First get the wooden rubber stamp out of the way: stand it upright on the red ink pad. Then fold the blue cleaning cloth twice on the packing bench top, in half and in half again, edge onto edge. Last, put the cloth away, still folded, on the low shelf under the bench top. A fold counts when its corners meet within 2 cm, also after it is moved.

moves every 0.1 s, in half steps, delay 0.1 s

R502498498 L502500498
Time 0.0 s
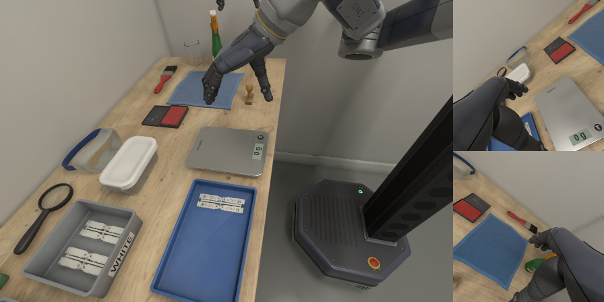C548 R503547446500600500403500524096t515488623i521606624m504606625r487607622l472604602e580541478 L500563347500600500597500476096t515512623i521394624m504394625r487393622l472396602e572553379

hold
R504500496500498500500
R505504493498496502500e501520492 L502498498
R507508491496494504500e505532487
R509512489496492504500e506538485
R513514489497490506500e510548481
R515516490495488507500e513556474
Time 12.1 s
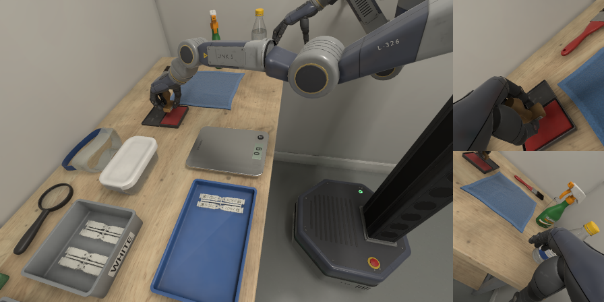C548 R550586457493600501403493524096t515488623i521606624m504606625r487607622l472604602e621591419 L440603403485599504594515471020t516469624i520434626m504434625r487435621l472438609e539554351

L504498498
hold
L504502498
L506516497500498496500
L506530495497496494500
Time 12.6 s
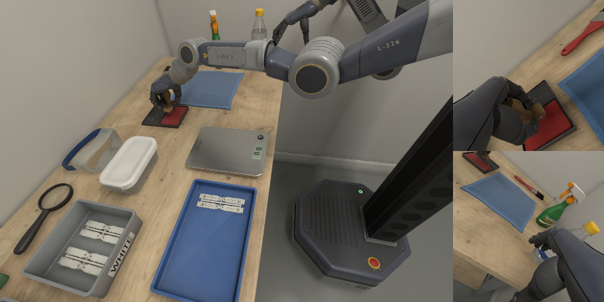C548 R550586457493600501403493524096t515488623i521606624m504606625r487607622l472604602e621591419 L440603403485599504594515471020t516469624i521434625m504434625r488434622l472438609e539554351

L504530496
L504526496500500498500t500498499i500502500m500503500r499501500l500501500
L506526495t499506502i500496501m500501500r499498500l500497500
Lt499516504i501488502m500494501r500493500l500490500
Lt498523504i501484502m500490501r500490500l500486500
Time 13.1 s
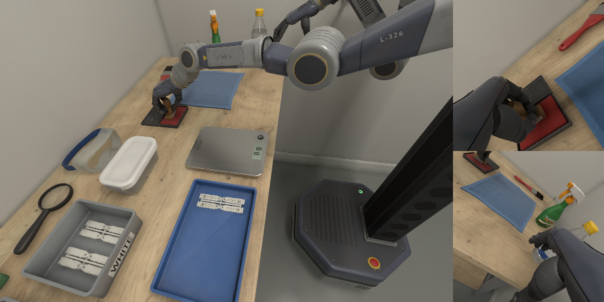C548 R551586457493600501403492524096t515488623i521606624m504606625r487607622l472604602e621591419 L440607403487599504595514472005t517458620i520441623m504435624r487435622l472438609e537550352

Lt498525504i500487501m500490500r500492500l501489500
Lt498524504m500495500l501493500
Lt500510501i500498500m500498500
hold
Lt500505501
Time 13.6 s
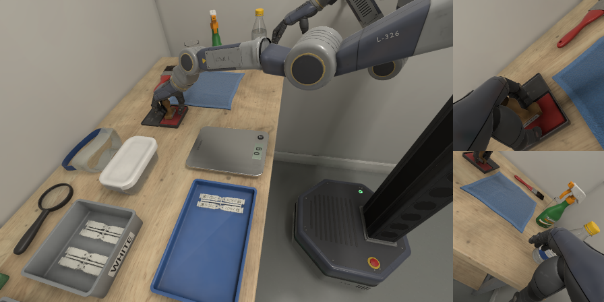C548 R550586457493600501403493524096t515488623i521606624m504606625r487607622l472604602e621591419 L440610403488599503595512472041t515481624i521425625m504425625r487425622l473422610e537550352

hold
hold
hold
hold
Rt500508501i500492501m500492500r500492500l500494503 L504484496500500502500t499511500i500494500m500494500r500494500l500494500
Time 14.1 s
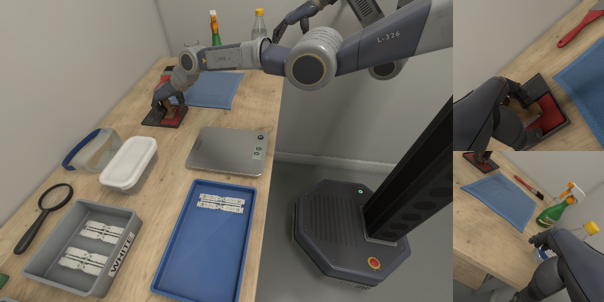C548 R550586457493600501403493524096t515488623i521606624m504606625r487607622l472604602e621591419 L440609403488599503595512472042t515482625i521425625m504425625r487425622l473422610e537550352

Rt500512501i500488501m500488500r500488500l500491505 L500458498t499513500
Rt500512501i500487501m500488500r500488500 L498424500502500504500t500505499r500495500
Rt500512500i500489500m500488500r500488500l501494503 L506408501t501498500
Rt500512500i500489500m500488500r500488500l501491503 L536430516500500496500t501496500
Rt500512500i500490500m500488500r500488500l501490502 L562460532497500492500t500497500
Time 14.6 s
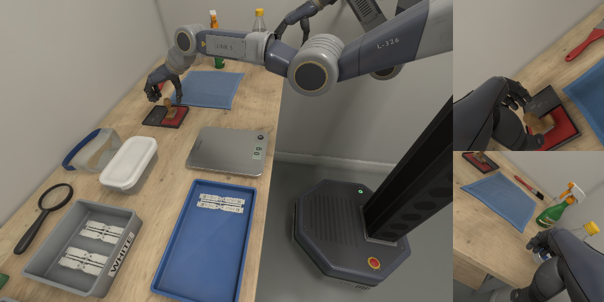C548 R550586457493600501403493524070t515504624i521588626m504590625r488590622l472594607e621591419 L441594403487599504595514473056t515490624i521419625m504419625r487419622l473416610e539553351

Rt500512500i500489500m500488500r500488500l500488501 L579488542497500490500
Rt500511500i500488500m500488500r500488500l499493499 L585504547497500488500t500499500
Rt500509500i500495500m500495500r500495500l499495498 L587514547497500488500
Rt500502500i500495500m500495500r500495500l499494499 L585518545497500488500t500503500i500497500m500497500r500497500l500497500
Rt500503500r500498500 L583532543497500492500t500503500
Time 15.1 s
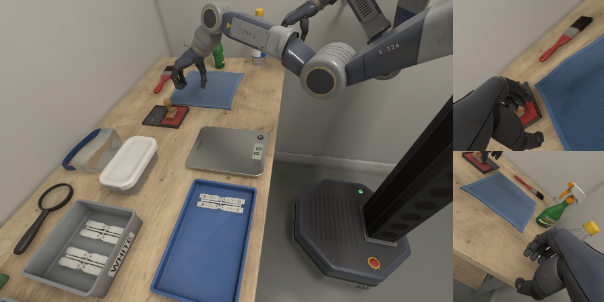C548 R550586457493600501403493524038t515521625i521574626m504574625r488574622l472578609e621591419 L463593415497600501596504472054t515488624i521419625m504419625r487418622l473416610e547560356

Rt500506499i500494499m500497499l500497500 L575546540498500496500
Rt500502500i500499500m500499500 L562558534500500496500
L549562525
Ri500502500 L532554515
L517542506
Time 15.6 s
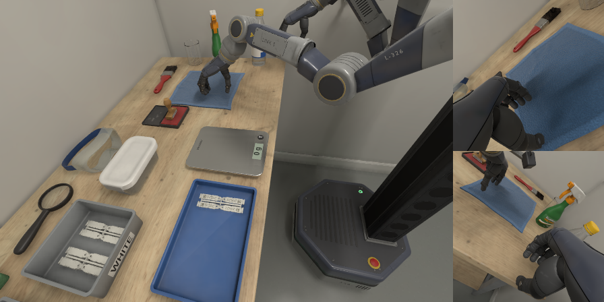C548 R550586457493600501403493524033t515523624i521571626m504571625r488572622l472574609e621591419 L481608425500600500596500472060t515490624i521416625m504416625r487416622l473413610e557566358

L506534501
L502532498
L502518496
hold
Li500499500
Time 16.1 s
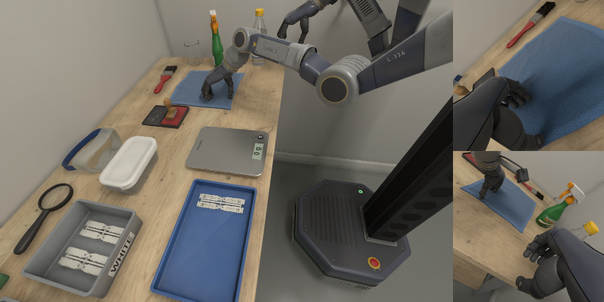C548 R551586457493600501403493524034t515523625i521571625m504571625r488572622l472574609e621591419 L481614426500600501596501472060t515491624i521416625m504416625r487416622l473413610e558567358

hold
Lt501499500m500499501
Lm500498501
L513512491
L531512485
L550512477
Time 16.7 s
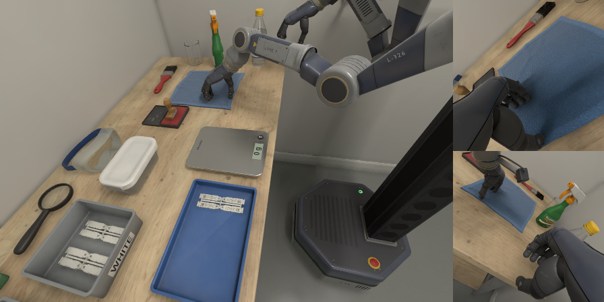C548 R550586457493600501403493524034t515523625i521571625m504571625r488572622l472574609e621591419 L482613426499600501596501472060t515490624i521415625m504415625r487416622l473413610e558568358

L567510471
L575508468m500502500
L575508468t500503500
L571506468t500504501i500501501m500503501
L569506465m500503501
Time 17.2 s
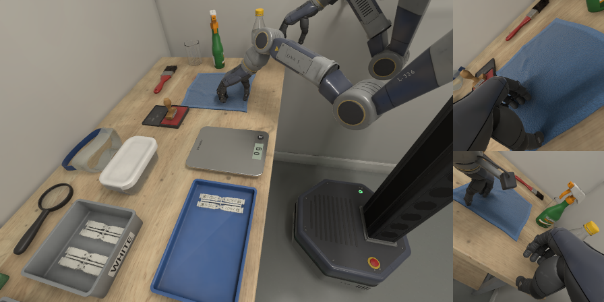C548 R550586457493600501403493524034t515523625i521571625m504571625r488572622l472574609e621591419 L498613420499600501596501472059t515488624i521415625m504414625r487416622l473413610e569579349

L557506454498498498500t500504500m500503500
L538506440498496498500i500502500
L519506434t499498500i500500499r500504500l500504500
L503504437498496498500t499491499i500502499m500503499l500505500
L497504454t500488499i500503499r500504500l500504499
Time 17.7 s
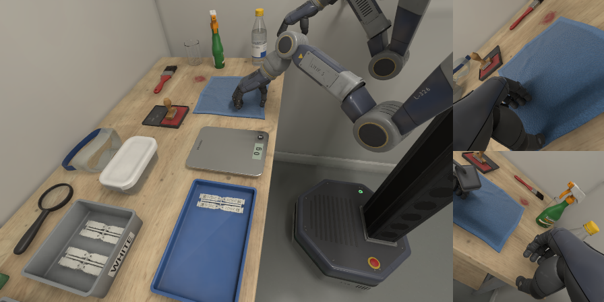C548 R550586457493600501403493524034t515523625i521571625m504571625r488572622l472574609e621591419 L510613407499600501597501474060t516491624i521416626m504417625r487416622l473414610e578587338

Lt500492499i500503500m500503500r500504500l500503499
L501504492i500503500m500504500r500505500l500504500
Lt499500500r500505500l500504500
hold
Lm500502500r500502500l500503500
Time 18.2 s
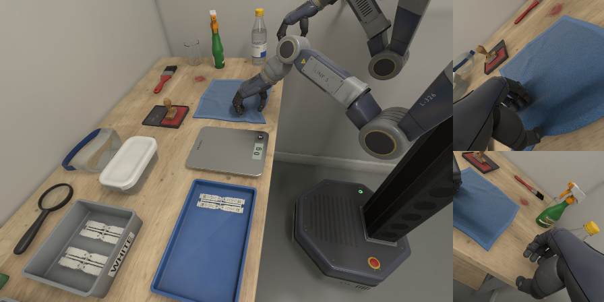C548 R550586457493600501403493524034t515523625i521571625m504571625r488572622l472574609e621591419 L509613402499600500597501475046t516481624i521419625m504421625r487423622l473421609e580588335

Lr500502500
R493506493 L501494494t499501500
R478518482500500498500 L501480492t499501501
R459534472 L504466481t500491499i500506500m500504500
R442546462500500498500 L514458464t502475494i499514498m500508499r500501500l500501500
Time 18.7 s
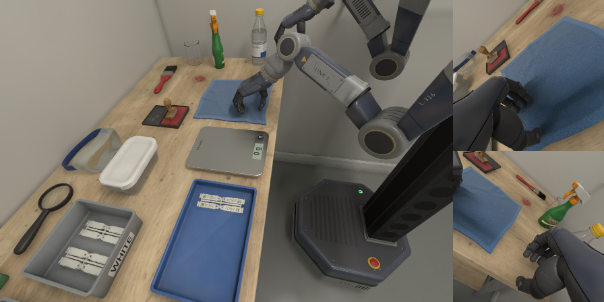C548 R548588456493600501403493524034t515523625i521571625m504571625r488572622l472574609e622591419 L509612401500600500597500476046t515482624i521420625m504423625r487427622l473425609e580588336

R433554455500500498500 L521468455t504460485i499523495m500513497r500502500l500502500
R431556453500500498500 L520486458t499506502i500502501m500502501r500501500
R437550460500500498500 L515496470
R450538469
R470524481 L502500498
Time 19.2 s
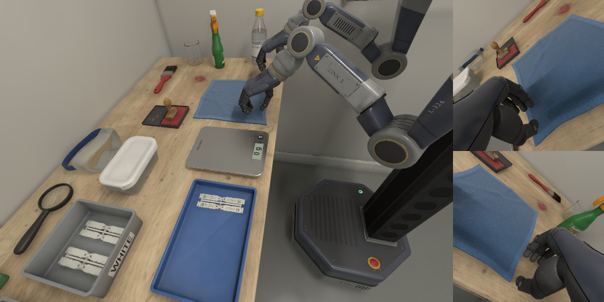C548 R529603444497600501403497524034t515523625i521571625m504571625r488572622l472574609e621591420 L513605392500600500597500476028t515472624i521430625m504429625r487428622l473426609e583589331

R489510491
hold
hold
R509512493 L509514489
R515528486 L516530482
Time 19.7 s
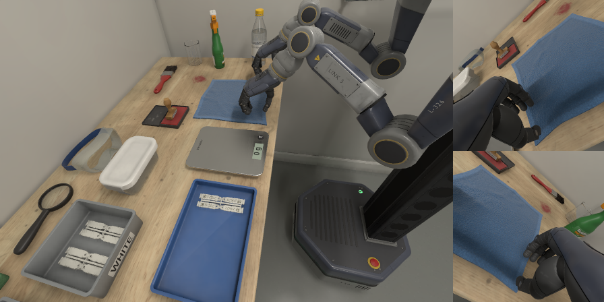C548 R526606442496600501403496524034t515523625i521571625m504571625r488572622l472574609e620591421 L513606392500600500597500476034t514477625i521429626m504429625r487428622l473427609e583589331

R513536489 L513536487
R507536493 L505534493
R502522500 L502522498
R500506500
hold
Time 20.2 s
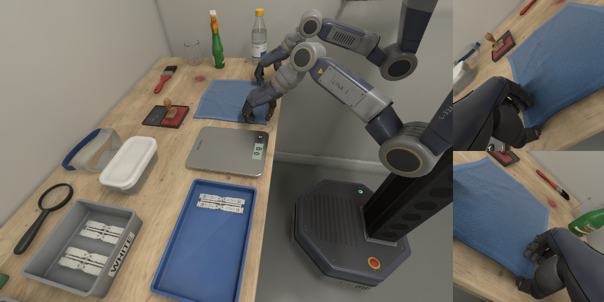C548 R528613440496600501403496524034t515523625i521571625m504571625r488572622l472574609e626591417 L515613389500600500597500476034t514477625i521429626m504429625r487428622l473427609e587590326

Rt500505500i500497500m500496500r500495500l500495500 Lt501494500i500505500m500504500r500504500l500504500
Ri500496500m500495500 Li500506500m500505500r500505500l500505500
R502502500t500506500i500496500r500495500l500495500 Lt500494500i500506500m500505500r500505500l500505500
R502502500500500498500t500505500i500496500m500495500r500495500l500495500 Lt500495500i500506500m500505500r500505500l500505500
Rt500505500i500496500m500495500r500495500l500495500 Lt500496500i500506500m500505500r500505500l500505500
Rt500505500i500496500m500495500r500495500l500495500 Lt500496500i500507500m500505500r500505500l500505500
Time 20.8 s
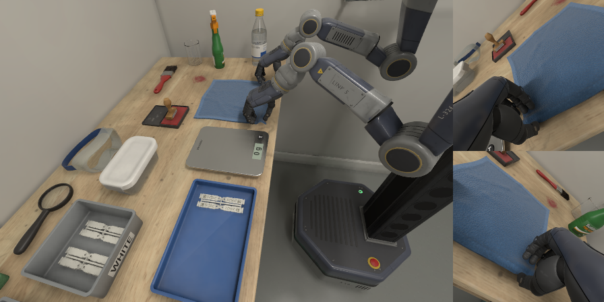C548 R528613441496600501403496524023t515528625i521567625m504566625r488566622l472568609e626591417 L515613389499600500597501476021t515471625i521435626m504435625r487434622l473433609e587591326

Rt500505500i500495500m500495500r500495500l501495500 Lt500495500i500507500m500505500r500505500l500505500
Rt500505500i500495500m500495500r500495500l501495500 Lt500495500i500507499m500505500r500505500l500505500
Rt500505500i500495500m500495500r500494500l500495500 Lt500495500i500508499m500505500r500505500l500505500
Rt500505500i500495500m500495500r500494500l500495500 Lt500495499i500507499m500505500r500505500l500505500
Rt500505500i500495500m500495500r500494500l500495500 Lt500494499i500506499m500505500r500505500l500505500
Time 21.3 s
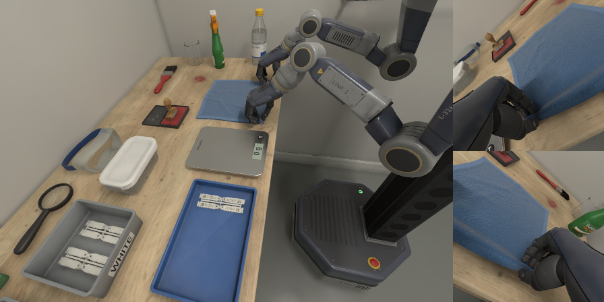C548 R528613441496600501403496524008t515536625i521560625m504558625r488557622l472559609e625591417 L515613389499600500597501476006t515464625i521445626m504443625r487443622l472441609e587591326

Rt500506500i500495500m500495500r500494500l500495500 Lt500493499i500507498m500505500r500505500l500506500
Rt500508500i500494500m500495500r500494500l500495500 Lt500498499i500502499m500505500r500506500l500506500
Rt500509499i500493500m500494500r500495500l500495500 Lm500505500r500506500l500506500
Rt499504498i500491498m500498499l500496500 Lm500506499
Rt500509497i500494498m500497498 Lt500494499i499503499m500501499
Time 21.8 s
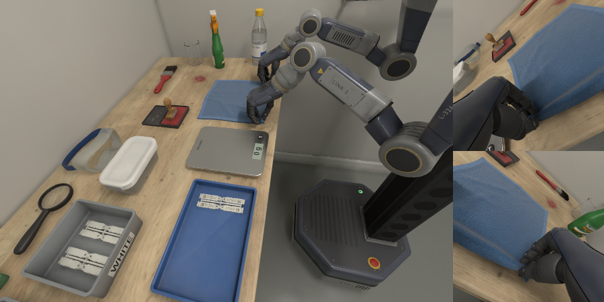C548 R528613441496600501403496524002t516538627i521556627m504554627r487548622l472551609e625591417 L515613389499600500597501476003t515465625i522446626m504449626r487451622l472450610e587590326

Rt500518495i499492497m500495497 Lt501488497i499506498m500502498
Rt501524493i499490496m500494497 Lt501482495i499508497m500503498
Rt501525492i499488495 Lt501482494i499509497
hold
Ri499487495 Li499510497m501505498
hold
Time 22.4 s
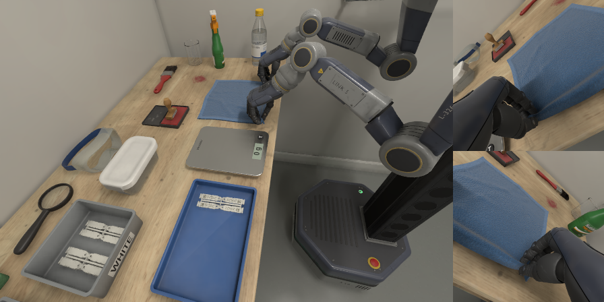C548 R528613441496600501403496524000t516540626i522556627m503554626r487547622l472549609e625591417 L515613389500600500597500475001t515463625i521446626m504448626r487453622l472452609e587591326

hold
R506484497m501494498 L506484495t502483494i500510496
R512462495 L512460495
R517432494 L519432494
R525414491500500502500 L527414491500500502500
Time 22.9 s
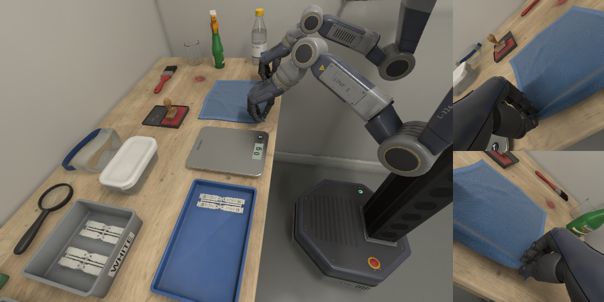C548 R529609440497600501403497524000t516541626i522557627m504554626r487547622l472549609e625591418 L516609389500600500597500476000t515463625i522447626m504448626r487453622l472452609e587590327

R535410488503500510500 L535410488503500512500
R543416485504500518500 L543416487506500521500
R541434486504500518500 L539434488506500521500
R529452491503500514500 L529454491504500516500t501483494
R514476497 L515476494501500508500
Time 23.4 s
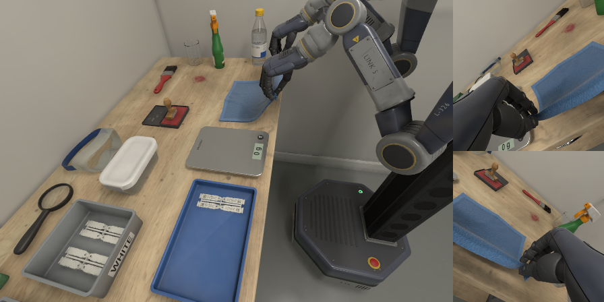C548 R537589438487599503404487524000t516541626i522557627m504554626r487547622l472549609e627591417 L524589387489599503596512476000t516463625i522447626m504448626r487453622l472452609e587590327

hold
R500500500 L500500500500500500500
R502498498 L500500498
hold
hold
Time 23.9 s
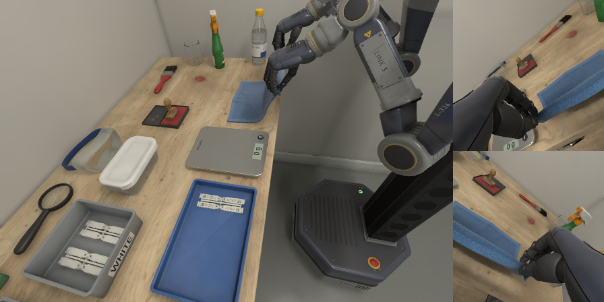C548 R539584437483599504404483524000t516541626i522557627m504554626r487547622l472549609e627591416 L526584386483599504596517476000t516462625i522447626m504448626r487453622l472452609e588591326

hold
hold
R480514502 L486516501
R458530504 L470536501
R447548508 L462556502
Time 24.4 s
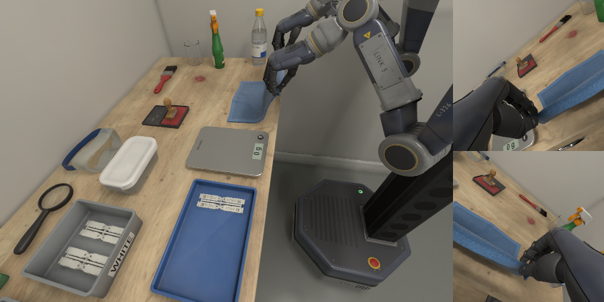C548 R538585437483599504404483524000t516541626i522557627m504554626r487547622l472549609e627591417 L525586386483599504596517476000t516462625i522447626m504448626r487453622l472452609e588591326

R445564508 L460568504
R452570507 L462570506
R461568508 L465564508
R463556510 L465550508
R461540510 L463534508
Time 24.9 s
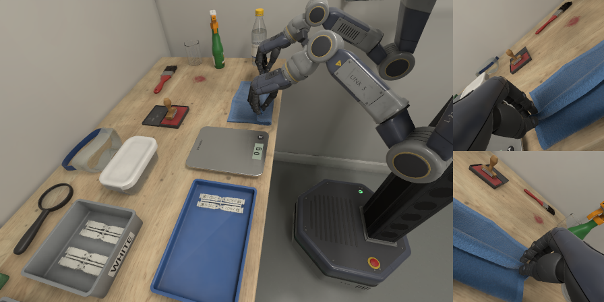C548 R524600440484599504404483524000t516541626i522557627m504554626r487547622l472549609e625591418 L515601387484599504596517476000t516462625i522447626m504448626r487453622l472452609e590591322

R461522508 L463518508
R467510508 L467508508
R480502504 L480502504
hold
hold
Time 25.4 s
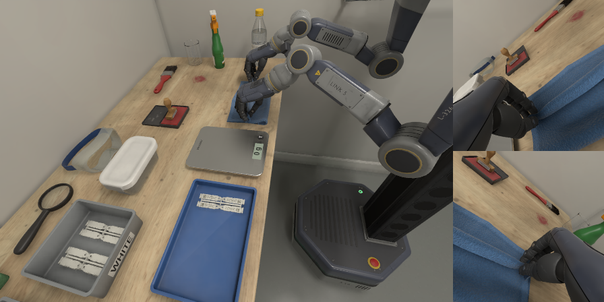C548 R514609442484599504404483524000t516541626i522557627m504554626r487547622l472549609e619591422 L505609390484599504596517476000t516462625i522447626m504448626r487453622l472452609e587591326

hold
hold
R494500501 L496498502
R490500503t500521493 L490498503i498510496l500499500
R492498501t500512496i498492497m500499498r499506500l499505501 L492500501t500490496i499504498m500500498r500495500l499495501
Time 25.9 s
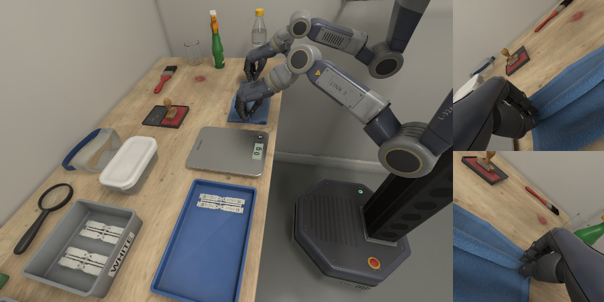C548 R513609442483599504404483524000t516541626i522557627m504554626r487547622l472549609e618591423 L505609390484599504596517476000t516462625i522447626m504448626r487453622l472452609e587590326

Rt499496499i499504499m500509499r500513500l499512501 Lt500503499i499492500m500490500r500489500l498485501
Rt499484498i499513499m500513499r500521500l500518500 Lt500513499i500483500m500487499r499480500l500478500
Rt499482498i500512498m501514499 Lt500515500i500485499m500485500r500485500l501484499
Rt500485499i500509499 Lr501490500
R502500500t500494500i500502500m500504500r500504500l501506499 Lt500504500i500498499m500495500r501495500l501497499
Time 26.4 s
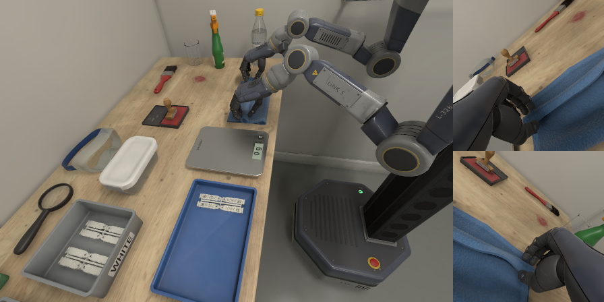C548 R512608443483599504404483524022t515530625i521567626m504566625r487566622l472566610e617591423 L503609390483599504596517476023t515472624i521433626m504435625r487435622l471431610e586590326

Rt500499500
R500498500 L500498500500500502500
R488492503503500506500m500499500l500501500 L488494501501500506500
R476486505503500510500 L476486505503500510500
R474470505503500512500 L472468505503500512500
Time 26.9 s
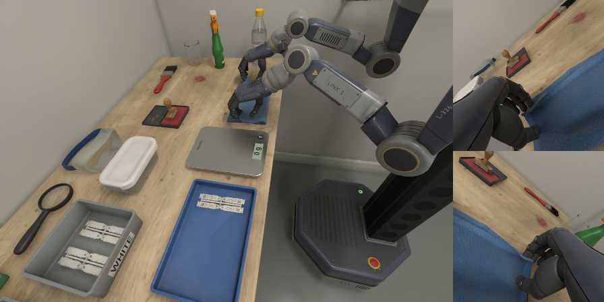C548 R511608443482598505405481524031t515524624i521570626m504570625r487570622l472572609e617591424 L502608391482598504595519476031t515476624i521430625m504430625r488430622l472428609e586590327

R478454504503500512500 L478452504503500510500
R488450503501500508500 L488452501503500508500
R496458500500500504500 L496460500501500506500
R500476498 L500476500
R502492498500500502500
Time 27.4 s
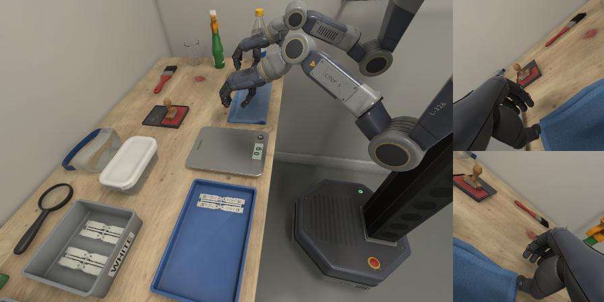C548 R506598445474596506407473523031t515524624i521570626m504569625r487570622l472572609e612591426 L497598392474596506593527477031t515476624i521430625m504430625r488430622l472428609e583589329

hold
L502500498
R506498499
R524494499500502498500 L506496503500508498500
R546490501499504494500 L511494511498516496500
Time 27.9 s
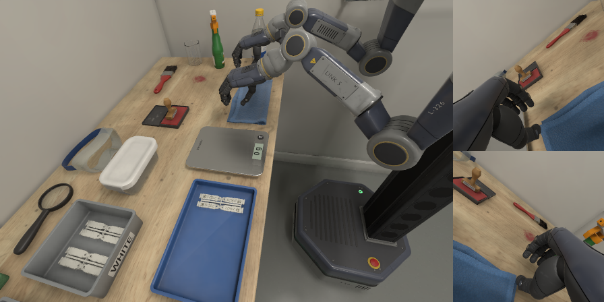C548 R506597444473596506407473523031t515524624i521570626m504569625r487570622l472572609e613591426 L497597392473596506593527476031t515476624i521430625m504430625r488430622l472428609e582589330

R573486502499506492500 L516492516495522492500
R593482502497508490500 L518490522495530490500e490494515
R601482501497508488500 L521490526495532490500
R601486503497508488500 L521492526495532488500
R601496507497510488500 L519494526495532488500
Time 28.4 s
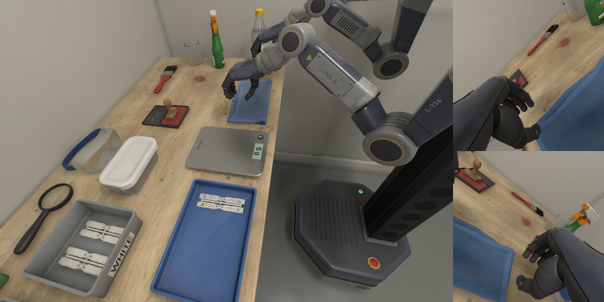C548 R523593445480598506407479529031t515524624i521570626m504569625r487570622l472572609e623591419 L500595397481598508588520457031t515476624i521430625m504430625r488430622l472428609e580588332

R595502508495510488500 L517494528495530490500
R559502504497506492500 L512496519497520494500
R520502500
R502500500500500498500e499502512 L500500498
Re500502518
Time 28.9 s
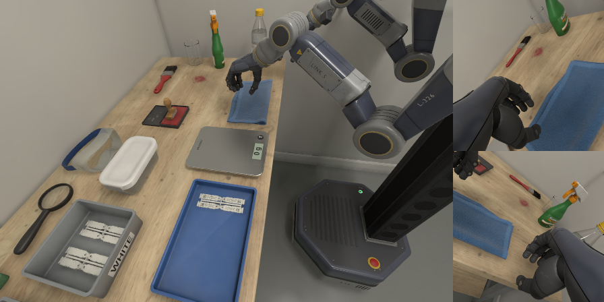C548 R545593447488599504408487536031t515524624i521570626m504569625r487570622l472572609e634589410 L505594403491599507576512436031t515476624i521430625m504430625r488430622l472428609e576586335

R502500498 Lt500503500i500497500m500497500r500497500l500497500
R532508503498504496500 L507500511498510498500t500507500i500493500m500493500r500493500l500493500
R572520510497510492500e553484470 L513500527496524496500
R592530514497512488500e570474456 L516500537496532496500
R594536514495512488500 L518504538494534499500m500499500
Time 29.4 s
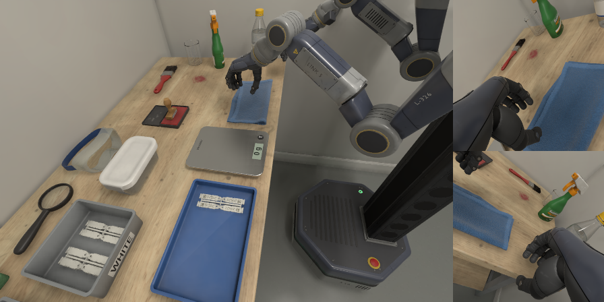C548 R552595448492600503408491539031t515524624i521570626m504569625r487570622l472572609e640588409 L505595406493600506571509430042t515481624i521425625m504424625r488424622l472423609e574586337

R578532514495510490500 L516506539494534499500
R559526510497508492500 L514508541494534499500
R535516504 L513510543496534500500
R514506501500502498500 L513510545496534500500
L513510545496534500500
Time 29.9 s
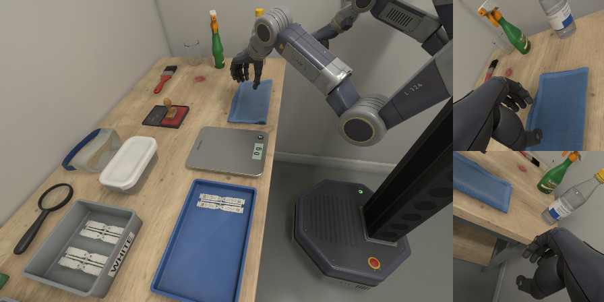C548 R571603451500600500412500547031t515524624i521570626m504569625r487570622l472572609e653580397 L510597418495600502544504410045t515483624i521423625m504423625r488423622l472422609e568582342

L515510547496534500500
L515510547494534501500
L515510547494534501500
L515510545496534500500
L513510547496532500500
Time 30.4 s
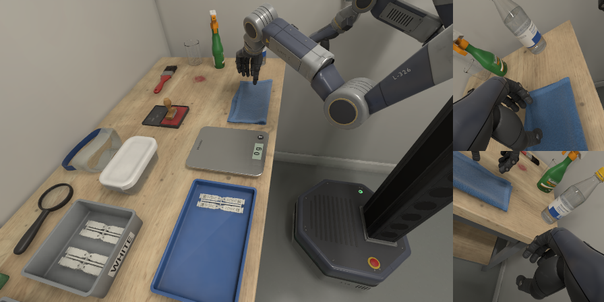C548 R572603451500600500412500547031t515524624i521570626m504569625r487570622l472572609e653580397 L513600431495600498512498401045t515483624i521423625m504423625r488423622l472422609e561575349

L513510547496532500500
L515512545496534500500
L512510537496530500500
L509504529498522500500
R502498498 L508502515500512500500
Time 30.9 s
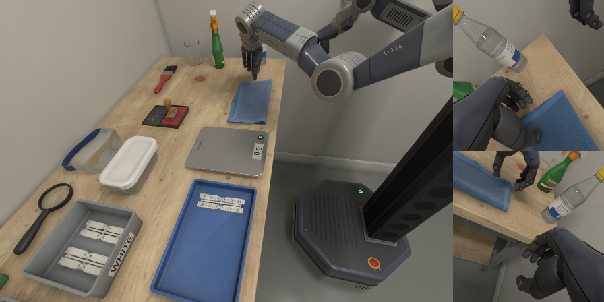C548 R571603451500600500412500547031t515524624i521570626m504569625r487570622l472572609e653580397 L516603443494600494481493402045t515483624i521423625m504423625r488423622l472422609e555564360

L504500504500504502500
hold
hold
hold
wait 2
L500498498
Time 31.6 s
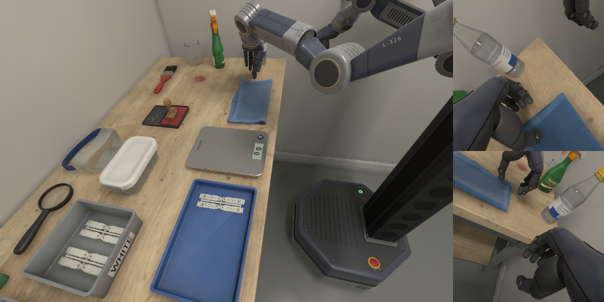C548 R571603451500600500412500547031t515524624i521570626m504569625r487570622l472572609e653580397 L517604446493600494476493403045t515483624i521423625m504423625r488423622l472422609e554561362

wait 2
L502518496
L504536496
L504544496
L504540498
L504524498
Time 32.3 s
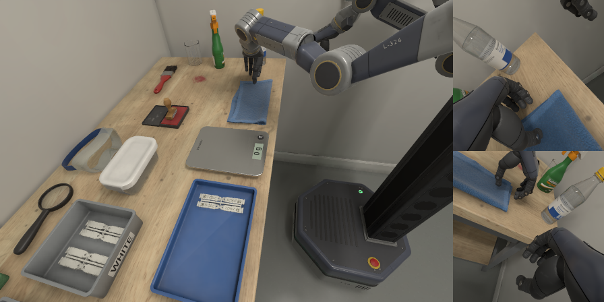C548 R571603451500600500412500547031t515524624i521570626m504569625r487570622l472572609e653580397 L517610446493600494476493403045t515483624i521423625m504423625r488423622l472422609e555562361

hold
Lt500500501
Lt500496501i500503501m500504500r500505500l500505500
Lt500495500i500504500m500505500l500506500
Lt500495500i500505500m500505500r500505500l500506500
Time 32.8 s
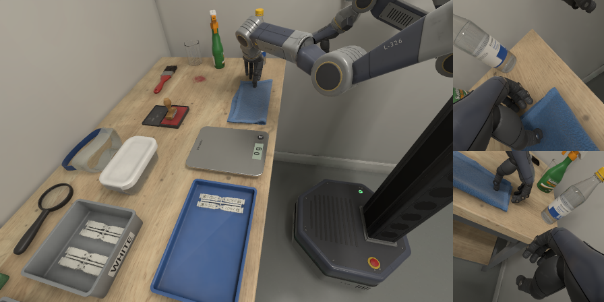C548 R572603451500600500412500547031t515524624i521570626m504569625r487570622l472572609e653580397 L517613446493600494476493403043t515482625i521424625m504425625r488426622l472424609e555563361

Lt500495500i500505500m500505500r500506500l500506500
Lt500495500i500504500m500505500l500505500
Lt500495500i500505500m500505500r500506500l501505500
Lt500494500i500505500m500505500r500506500l501505500
Lt500494500i500505500m500505500r500506500l500505500
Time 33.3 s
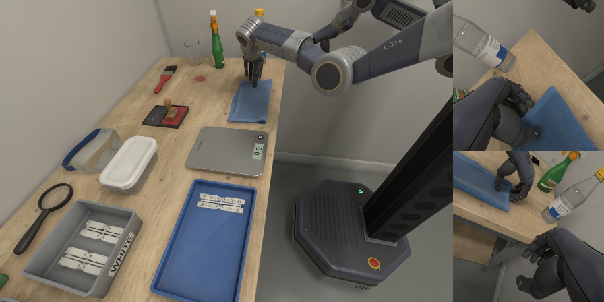C548 R572603451500600500412500547031t515524624i521570626m504569625r487570622l472572609e653580397 L517613445493600494476493403032t515478625i521431625m504433625r488433622l472432609e555563361

Lt500493499i500505500m500505500r500506500l500504500
Lt501492499i500505500m500505500r500506500l500505500
Li500505500m500505500r500506500l500505500
Lt501494500i500505500m500505500r500506500l500505500
Lt500494500i500506500m500505500r500506500l500505500
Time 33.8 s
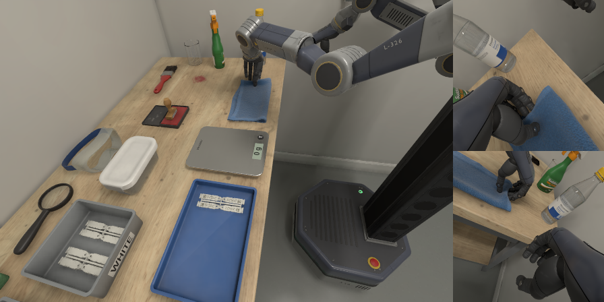C548 R571603451500600500412500547031t515524624i521570626m504569625r487570622l472572609e653580397 L517613445493600494476493403017t515472625i521439626m504441626r488444622l472441609e555563361

Lt500493500i500506500m500506500r500506500l500505500
Lt500498499i500506499m500506499r500506499l500505500
Li500507499m500506499r500505499l500505500
Lm500506499l500505500
Li500505500m500505500
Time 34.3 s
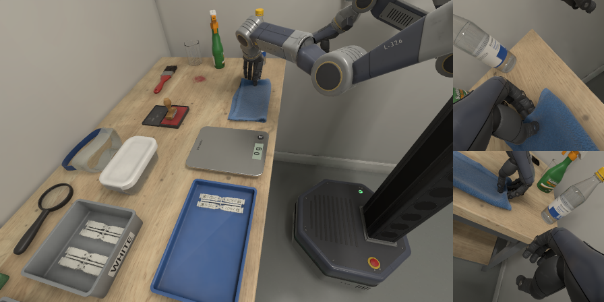C548 R572603451500600500412500547031t515524624i521570626m504569625r487570622l472572609e653580397 L517613446493600494476493403008t514471625i521447625m504448625r488452621l472449609e555563361

Li500505499m500505500
Lt501496500i499501500m500501500
Lt501488498i499504498m500502498
Lt502481495i499507497m500504497
Lt502478493i499510496m500506497
hold
